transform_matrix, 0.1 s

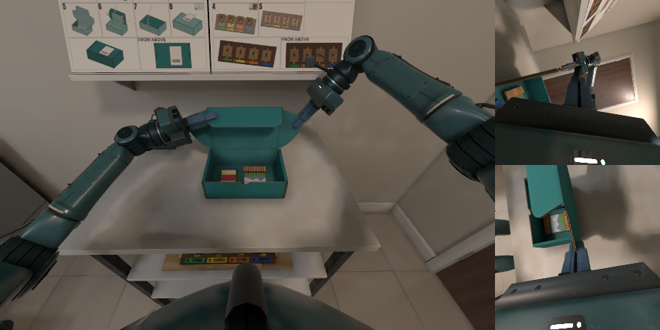R 597 -149 170, -1 56 -83, 100 2 0, 2. L 563 95 202, 30 -94 15, -45 0 89, 2. Base. Head 0 42. Camera 113 0 436, 74 0 -67, 0 -100 0
right matrix: -0.017 1.000 -0.007 0.597 0.829 0.018 0.559 -0.149 0.559 0.004 -0.829 0.170; gripper: 0.002
left matrix: 0.840 -0.452 0.300 0.563 0.336 -0.001 -0.942 0.095 0.426 0.892 0.151 0.202; gripper: 0.002
base: 0.000 0.000 0.000
head: -0.003 0.731

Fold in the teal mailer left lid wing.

right matrix: -0.014 1.000 -0.013 0.597 0.826 0.019 0.563 -0.150 0.564 -0.003 -0.826 0.169; gripper: 0.000
left matrix: 0.656 -0.718 0.234 0.569 0.336 0.000 -0.942 0.095 0.676 0.696 0.241 0.193; gripper: 0.000
head: -0.005 0.731
